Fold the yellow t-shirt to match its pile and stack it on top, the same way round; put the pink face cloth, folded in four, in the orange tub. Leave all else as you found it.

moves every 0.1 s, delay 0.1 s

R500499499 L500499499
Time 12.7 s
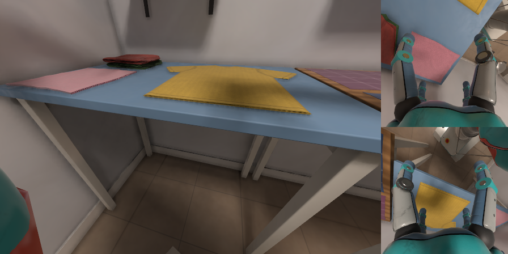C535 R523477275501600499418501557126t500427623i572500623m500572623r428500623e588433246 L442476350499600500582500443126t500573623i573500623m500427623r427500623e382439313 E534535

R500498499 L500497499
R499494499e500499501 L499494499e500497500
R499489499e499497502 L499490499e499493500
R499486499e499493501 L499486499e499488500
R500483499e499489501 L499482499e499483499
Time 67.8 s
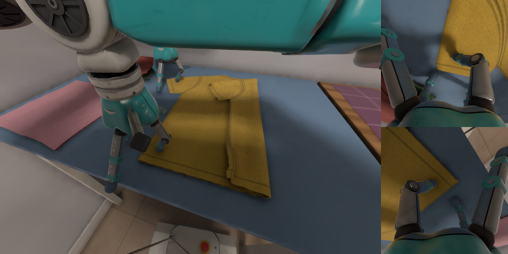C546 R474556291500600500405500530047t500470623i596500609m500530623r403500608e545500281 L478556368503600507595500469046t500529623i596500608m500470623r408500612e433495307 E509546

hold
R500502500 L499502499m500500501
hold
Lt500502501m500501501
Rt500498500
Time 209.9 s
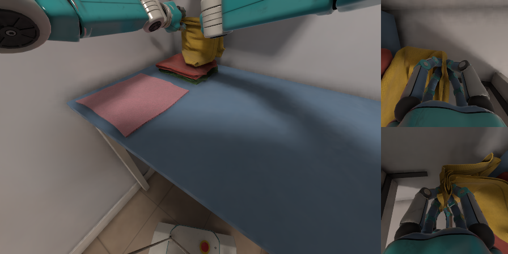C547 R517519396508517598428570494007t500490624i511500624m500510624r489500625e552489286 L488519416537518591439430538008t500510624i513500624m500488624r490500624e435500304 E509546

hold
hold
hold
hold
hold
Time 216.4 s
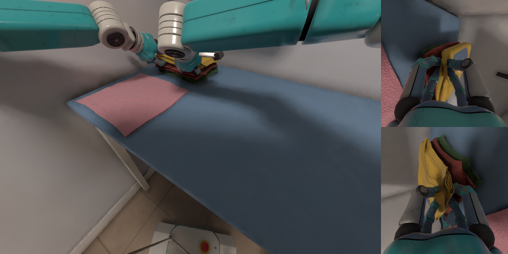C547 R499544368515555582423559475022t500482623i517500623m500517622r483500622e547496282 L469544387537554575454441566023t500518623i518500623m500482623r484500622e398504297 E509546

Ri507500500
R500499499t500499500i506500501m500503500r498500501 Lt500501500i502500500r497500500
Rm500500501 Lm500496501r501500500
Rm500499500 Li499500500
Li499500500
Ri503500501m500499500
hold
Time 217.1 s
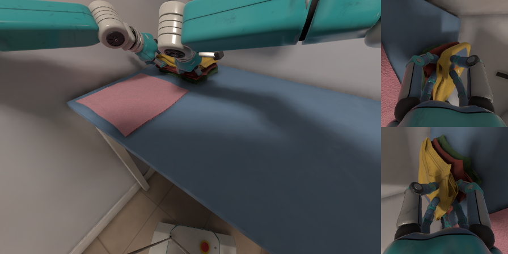C547 R499544368515555582423559475033t500477623i523500623m500523623r477500623e547496282 L469544387537554575454441566034t500523623i523500623m500476623r477500623e398503297 E509546

Lm500499501
Ri502500501
Lm500500501
Ri501500501
Lm500501500
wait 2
R499497497i500500501 L499497498
R498496495i499500500 L498496496m500501499
R498495493i499500500 L496495493
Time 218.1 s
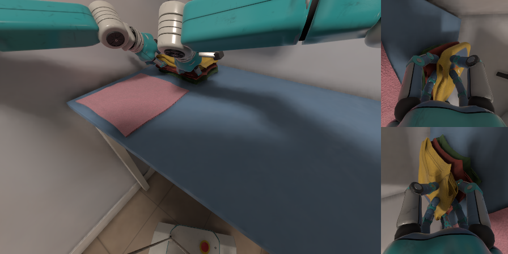C547 R498543368515555582423559475033t500477623i524500624m500523623r477500623e547496282 L469544387537555575454441566033t500523623i523500623m500476624r477500623e397503297 E509546

R497494490i499500499 L496494491
R496494488i499500499 L495494490
R496495488 L495496489
R496496488 L496497489
R497497488 L496496489
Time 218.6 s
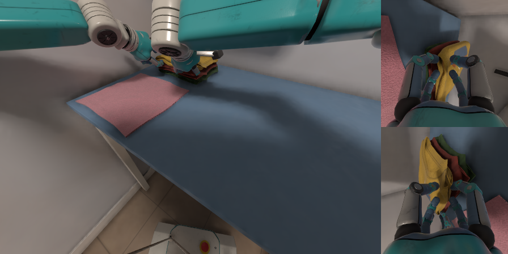C547 R497541362515555582423559475033t500477623i523500623m500523623r477500623e550496283 L466542382537554575454441566032t500523623i523500623m500477623r477500623e392504294 E509546

R497497488 L496496489
R498496488 L497496489500501500500
R500495488 L499495489501502500500
R501494489 L500495489500502500500
R502494489 L500494489500502500500
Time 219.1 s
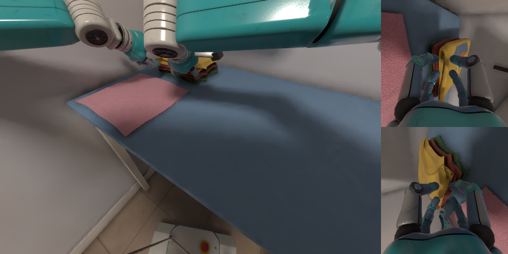C547 R496540356515555582423559475033t500477623i522500623m500523623r477500623e553497283 L465540376539554575455440566032t500523623i523500623m500477623r477500623e387503292 E509546

R503493489 L500493490500502500500
R504493489 L501492490500502500500
R505493490 L503492490500502500500
R504494491 L503493492500502500500
R503495494 L502495495
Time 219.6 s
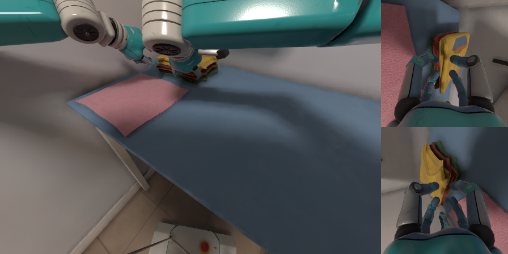C547 R498537351515555582423559475033t500477623i522500623m500523623r477500623e558498284 L466537371541554573457441568032t500523623i523500623m500477623r477500623e384502291 E509546

L501497497
hold
hold
hold
B496500500
B484500500
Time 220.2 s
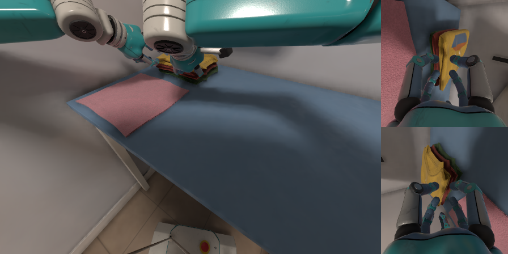C547 R498536350515555582423559475033t500477623i522500623m500523623r477500623e558497283 L466537370542554573458441569032t500523623i523500623m500477623r477500623e384502290 E509546

B471500500
B466500500
B471500500
B483500499
B493500493
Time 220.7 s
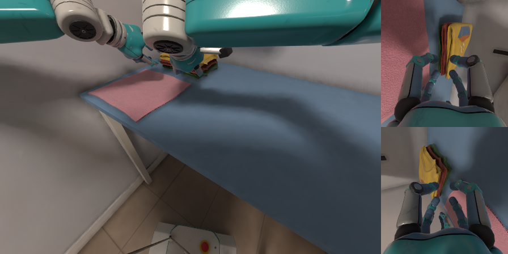C546 R498536350515555582423559475033t500477623i522500623m500523623r477500623e558498284 L466536371542554573458441568032t500523623i523500623m500477623r477500623e384502291 E509546

B495500481
R501498498 L501498499 B492500465
L501496497 B490499452
B489498440
R501500501 L501500501 B488497430
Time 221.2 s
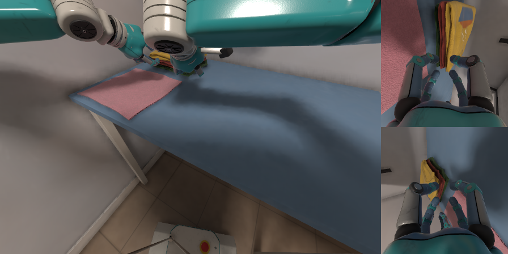C546 R498536350515555582423559475032t500477623i522500623m500523623r477500623e560498282 L466536371542554573458441568032t500523623i523500623m500477623r477500623e386502293 E509546

L501499500500501500500 B487495425
B487493425
R500499500 L500499500 B487491425
B488489429
R501499500 B491487439
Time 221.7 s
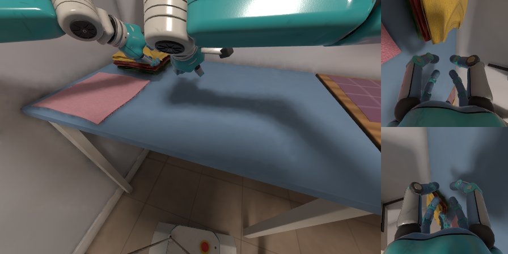C547 R499536350515555582423559475032t500477623i522500623m500523623r477500623e560498282 L467536371542554572458441569032t500523623i523500623m500477623r477500623e386501293 E509546

L499499499 B493485457
R499499500 B495483478
L497498498
R499498498
hold
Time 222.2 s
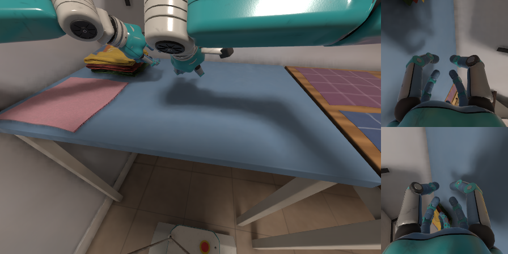C547 R499536350515555582423559475032t500477623i522500623m500523623r477500623e559498283 L466536370542554572458441569032t500523623i523500623m500477623r477500623e384501291 E509546

hold
hold
hold
R499498499
Re499496501
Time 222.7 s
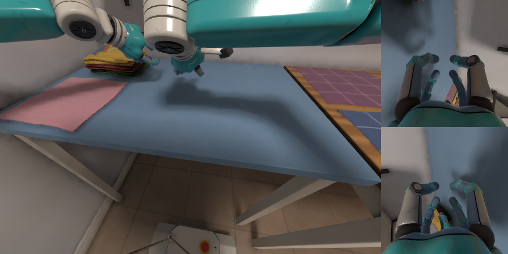C547 R499536350515555582423559475032t500477623i522500623m500523623r477500623e558498283 L466536370542554572458441569032t500523623i523500623m500477623r477500623e384501291 E509546

hold
Rt500497500i504500500m500503500r497500500 Lt500504500i504500500m500496500r496500500 B500500500
R503498498498499500500t500493500i508500500m500508500r493500500 L499498498499500501500t500512500i512500500m500488500r488500500
R508497498497498499500t500493500 L499497496498499501500t500520500i520500500m500480500r480500500
R513496497495497498500 L497497494496498502500t500525500i526500500m500474500r474500500
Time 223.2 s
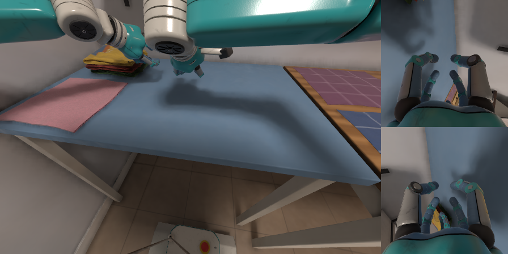C547 R499537349515557581423558473040t500473623i527500623m500527623r473500623e561496284 L466536370542555572459441569045t500530623i529500623m500471623r471500623e384501291 E509546

R516495496493496497500 L496497492494498503500t500527500i528500500m500471500r471500500
R521495496491495497500 L495496491493498504500t500527500i529500500m500470500r470500500
R525495495489494497500 L495496490492497504500t500522500i524500500m500476500r476500500
R527495495488494496500 L495497489491497505500t500512500i516500499m500484499r484500499
R526495494489494496500 L493497489491497505500t500506500r493500499
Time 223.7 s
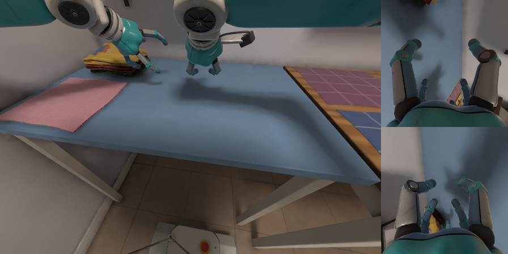C547 R510535347511568572430557457048t500470623i530500623m500531623r470500624e574493285 L463536366535567566459448574124t500569624i568500624m500431624r431500624e383495293 E509546

R525495494489494496500 L492497490491496505500t500504500
R525497494488493496500 L494497489491496504500t500502499
R526497495488494496500 L494498490491497504500
R526497495488494496500 L493498490491497505500
R525497494489493497500 L492497490491497505500
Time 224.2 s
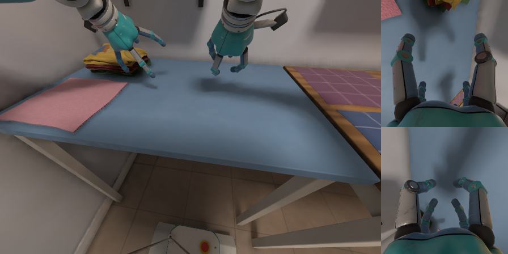C547 R524534344509582557440550437048t500470623i530500623m500531623r470500624e587487284 L459536360524579556458457580126t500573623i572500623m500427623r427500623e383490295 E509546

R525498494489493498500 L493498490491497505500
R525499494489493498500 L493498491491497504500
R525499494489492499500 L492499491491496503500
R524500494489491499500 L492498492491495502500
R524500494490491499500 L492499491491495502500
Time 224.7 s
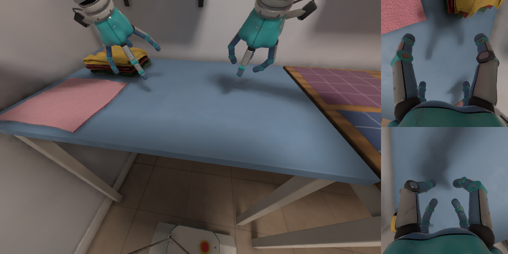C547 R538534341504592539452536420048t500470623i530500623m500531623r470500624e597484281 L455536355515589542455468583126t500573623i572500623m500427623r427500623e384487297 E509546

R524501494490491499500 L492500491491496502500
R525501494489492499500 L491500491491496502500
R525502494489492500500 L491500492490495502500
R523502494490491500500 L491500492490495502500
R524503493490491499500 L491501491491496502500
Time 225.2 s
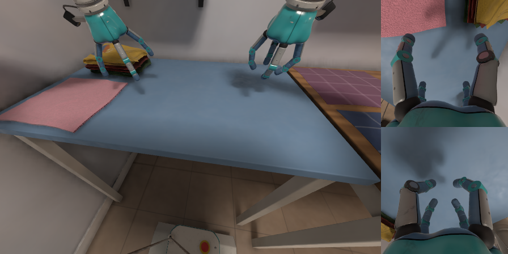C547 R551536337500598520467519408048t500470623i530500623m500531623r470500624e605482277 L450536350508596527449481584126t500573623i572500623m500427623r427500623e385485298 E509546

R523504493489492499500 L490501492491496502500
R520504494490493499500 L491501493492496502500
R517503495492494499500 L493501494493496502500
R513502495494495499500 L495501495495497502500
R509501496496496500500 L496500496497499501500
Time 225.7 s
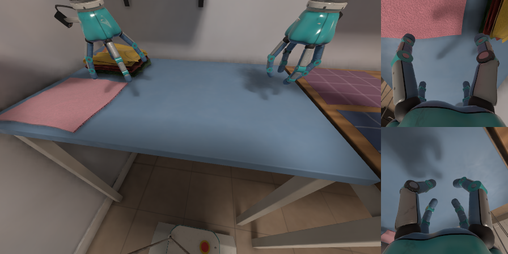C547 R562539334500600502480502402048t500470623i530500623m500531623r470500624e607481276 L445538347503599513443491582126t500573623i572500623m500427623r427500623e385485298 E509546

R505500498 L498499498498499500500
R502499499
L500498499500500500500
R500498499 L500498499
hold
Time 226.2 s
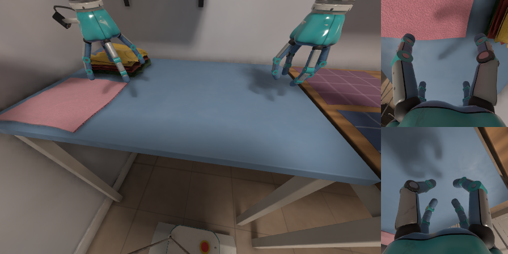C547 R564539333500600500483500401048t500470623i530500623m500531623r470500624e608481275 L445538346502599510442493581126t500573623i572500623m500427623r427500623e385485298 E509546

hold
Le500497501
Le499486503
Le498476504
L500498499e500473505
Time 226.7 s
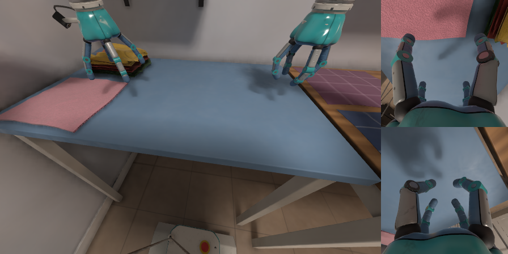C547 R564539333500600500483500401048t500470623i530500623m500531623r470500624e608481275 L445538346502599510442493581126t500573623i572500623m500427623r427500623e384479299 E509546

Le502474505
L500499499e502474504
Le504475504
Le504477503
Le506476504
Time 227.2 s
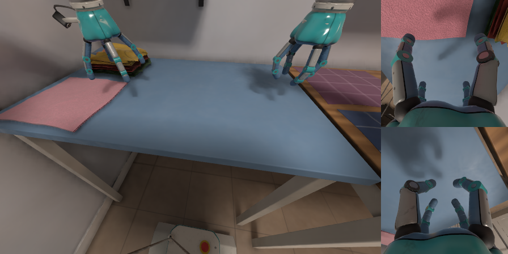C547 R564539333500600500483500401048t500470623i530500623m500531623r470500624e608481275 L445538346502599510442493581126t500573623i572500623m500427623r427500623e386465301 E509546

Re500501500 Le508476503
Le509475503
hold
hold
hold
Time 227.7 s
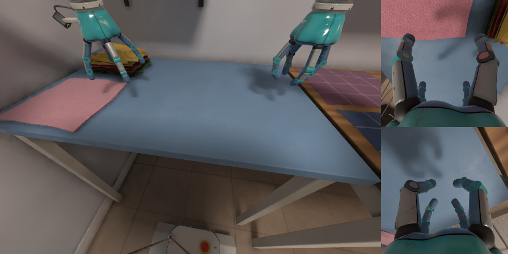C547 R564539333500600500483500401048t500470623i530500623m500531623r470500624e608481275 L444538346502599511442493581126t500573623i572500623m500427623r427500623e389456302 E509546

hold
L495499498
L488500496499500500500
L480502495498500500500
L476504494498501501500e488498492
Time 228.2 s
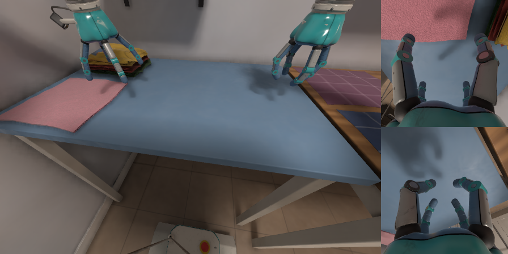C547 R564539333500600500483500401048t500470623i530500623m500531623r470500624e608481275 L441539345502600509442494581126t500573623i572500623m500427623r427500623e385456300 E509546

L476506493498501501500
L477508493498500500500
L478509493498500500500
L479510493497500501500
L480511492
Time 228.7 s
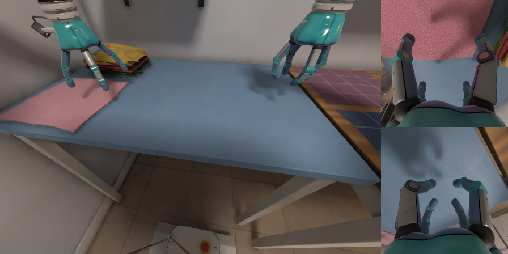C547 R564539333500600500483500401048t500470623i530500623m500531623r470500624e608481275 L428543342501600505443496582126t500573623i572500623m500427623r427500623e379457296 E509546

L480512492498500500500
L482514492498500500500
L483515492498500501500
L487513494498500501500
L492510495
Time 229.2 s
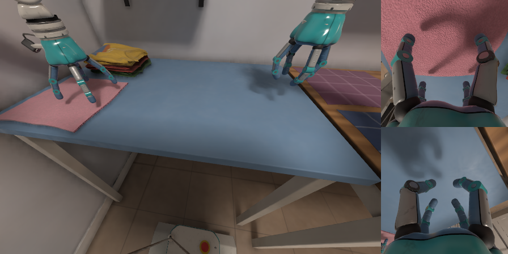C547 R564539333500600500483500401048t500470623i530500623m500531623r470500624e608481275 L418551338500600501443499582126t500573623i572500623m500427623r427500623e375460293 E509546

L496505497
hold
hold
hold
L500499499
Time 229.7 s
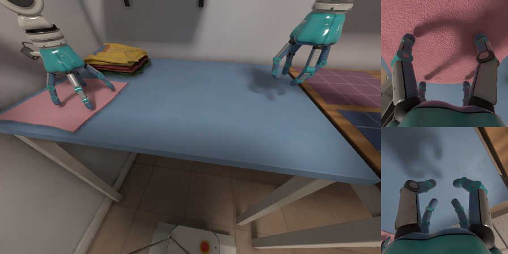C547 R564539333500600500483500401048t500470623i530500623m500531623r470500624e608481275 L417554337500600500443500582126t500573623i572500623m500427623r427500623e375461293 E509546

L500500499
L500501499
L500501499
L500501499
hold
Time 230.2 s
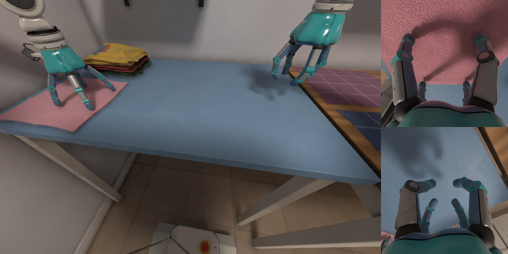C547 R564539333500600500483500401048t500470623i530500623m500531623r470500624e608481275 L417554337500600500443500582126t500573623i572500623m500427623r427500623e375462293 E509546

L500501500
L500501500
L500501499
L500500499
L500501499
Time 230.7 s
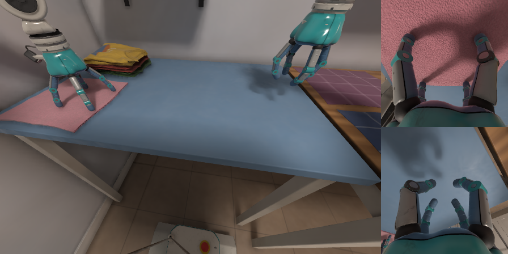C547 R564539333500600500483500401048t500470623i530500623m500531623r470500624e608481275 L417556337500600500443500582126t500573623i572500623m500427623r427500623e375462293 E509546

hold
L500501499
Lm500501500
hold
hold
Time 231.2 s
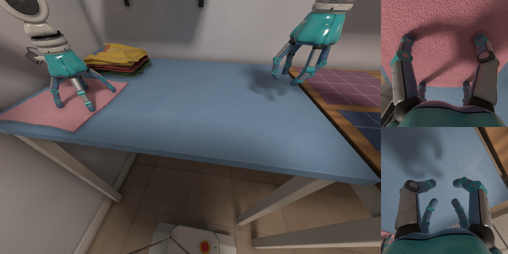C547 R564539333500600500483500401048t500470623i530500623m500531623r470500624e608481275 L417556337500600500443500582126t500573623i573500623m500427623r427500623e375463293 E509546

L501500499t500500501m500501501
L504500498
L507500498t500499501
L511500497
L515500497i500500501
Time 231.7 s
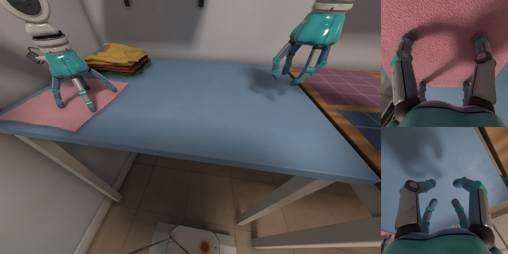C547 R564539333500600500483500401048t500470623i530500623m500531623r470500624e608481275 L418556337500600500443500582126t500573623i573500623m500427623r427500623e376463294 E509546

L518500496
L521500496i499500501
L523501496
L525501495
L526500494500499499500t500500499
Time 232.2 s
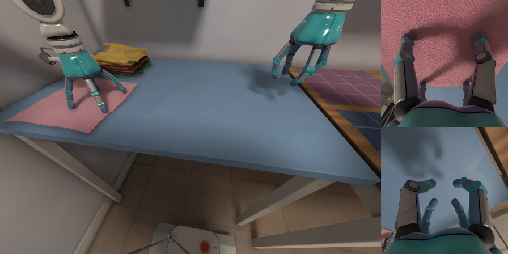C547 R564539333500600500483500401048t500470623i530500623m500531623r470500624e608481275 L429556336499600500443500582126t500572624i573500623m500428623r427500623e381464298 E509546

L525500495
L525500495
L526500495i498500500
L526500495
L525500495
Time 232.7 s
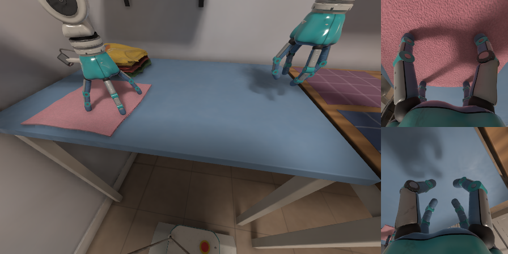C547 R564539333500600500483500401048t500470623i530500623m500531623r470500624e608481275 L443556333500600500442500582126t500573623i573500623m500428624r427500623e389466303 E509546

L525500495
L526500495
L526500495t500500501m500500499
L525500495
L525500495
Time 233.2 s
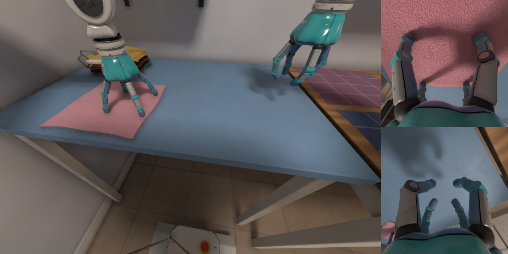C547 R564539333500600500483500401048t500470623i530500623m500531623r470500624e608481275 L456556331500600500442500582126t500573623i573500623m500428623r427500623e398469307 E509546

L525500495m500499500
L525500495t500499500
L525500495
L525500495500499500500i498500501
L526500495
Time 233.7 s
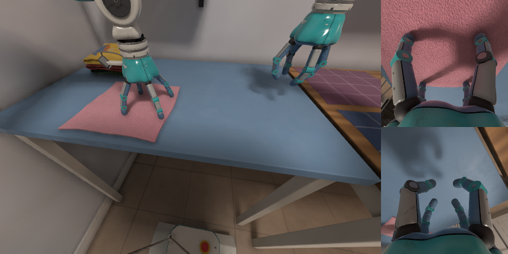C547 R564539333500600500483500401048t500470623i530500623m500531623r470500624e608481275 L469556329500600500442500582126t500573623i573500623m500427623r427500623e408471310 E509546

L526500494
L525500494t500499501
L525500495500500499500
L525500495
L525500495m500501500
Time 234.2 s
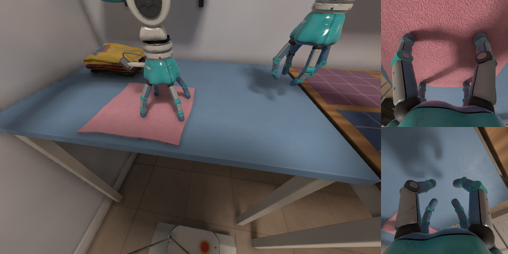C547 R564539333500600500483500401048t500470623i530500623m500531623r470500624e608481275 L483556327500600500442500581126t500573623i573500623m500427623r427500623e419473312 E509546

L525500495
L526500494
L526500494t500498500
L525500495m500500501
L524500495
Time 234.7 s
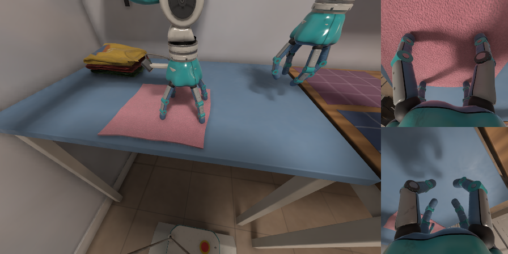C547 R564539333500600500483500401048t500470623i530500623m500531623r470500624e608481275 L496556324500600500442500581126t500573623i573500623m500428623r427500623e431476312 E509546

L522500496t500499500
L519500496
L516500496500499500500
L512500497r500500501
L509501497
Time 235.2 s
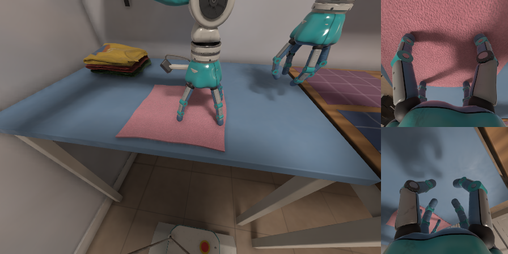C547 R564539333500600500483500401048t500470623i530500623m500531623r470500624e608481275 L505556323500600500441500581126t500572623i573500623m500427624r427500623e439477311 E509546

L506501498500500499500m500500499
hold
Li499500501
Lt500500501
Lr500500499
Rt500498501i504500501m500502501r496500501
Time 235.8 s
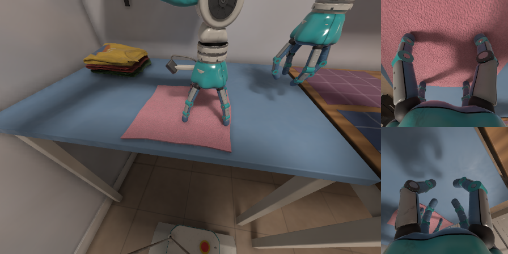C547 R564539333500600500483500401048t500470623i530500623m500531623r470500624e608481275 L508556322500600500441500581126t500573623i573500623m500427623r427500624e441477310 E509546

Rt500488503i514500502m500512503r479500503 Lr500500499
Rt500473503i540500500m500527503r462500501 L500501499t500500499r500500499
Rt500466500i552500492m500534500r445500489
Rt500471498i548500487m500532497
Rt500483497i532500484 Lm500500501
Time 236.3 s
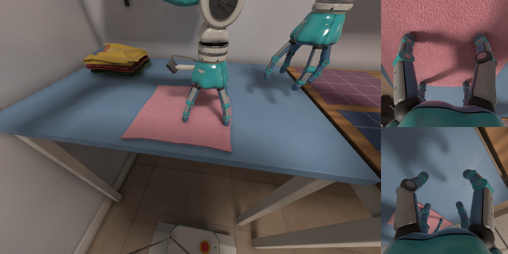C547 R564539333500600500483500401104t500441626i571500623m500558627r427500623e608481275 L508556322500600500441500581126t500573623i573500623m500427623r427500623e441477310 E509546

Rt500490497r489500493 Li498500500
Ri509500493r491500493
Rt500498499r492500494 Lr500500501
R498499500t500511500m500492499 L500497499t500499501
R495499501500499499500t500514501m500488500 L499490500
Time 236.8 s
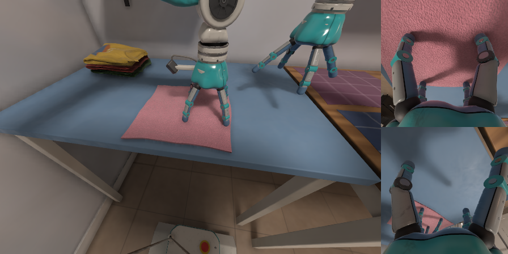C547 R564539333500600500483500401126t500427623i596500609m500572623r407500611e608481275 L508556322500600500441500581126t500573623i573500623m500427624r427500622e441478310 E509546

R490499502t500512500 L497483501500501500500
R485499504500498500500t500508500m500490500 L493478503500503500500i501500500
R481500505500497500500t500506500m500489500 L488480507501505500500
R480500506500496500500t500505500m500489500 L482485511501509500500t500501500
R479501507500496500500t500505500m500490500 L476490515500511500500
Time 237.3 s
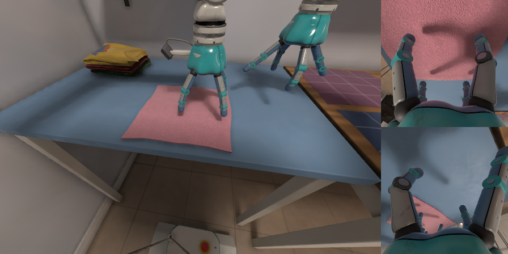C547 R557540335500600499487500401097t500444624i596500608m500555624r405500610e600482280 L504548325500600500446500584126t500572624i573500623m500427624r427500623e435472312 E509546

R479502507501497500500t500506500m500489500 L471492518500511500500
R478502506501497500500t500507500m500489500 L469493519500511500500
R479502506500497500500t500507500m500489500 L470495520500512500500e477494500
R479503506500497500500t500507500m500488500 L472497520500512500500
R479504506500497500500t500507500m500489500 L475498520501511500500
